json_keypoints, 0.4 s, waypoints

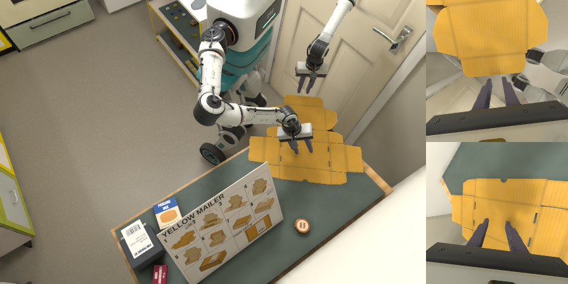R 512 -258 851, 40 20 -90, -81 -39 -44, 48. L 365 42 839, 0 0 -100, -86 -51 0, 30. Base. Camera 552 -930 1961, -30 38 -87, 82 57 -3
{"right": {"points": [463.7, -281.0, 959.0, 538.9, -244.2, 866.5, 484.1, -270.8, 836.3]}, "left": {"points": [365.5, 42.2, 958.8, 343.6, 30.0, 838.9, 386.3, 55.0, 838.8]}, "base": [0.0, 0.0, 0.000]}

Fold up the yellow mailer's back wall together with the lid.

{"right": {"points": [465.5, -281.4, 923.6, 522.1, -252.7, 821.2, 506.3, -260.9, 812.2]}, "left": {"points": [365.5, 42.2, 959.2, 343.7, 29.9, 839.3, 386.4, 54.9, 839.2]}}
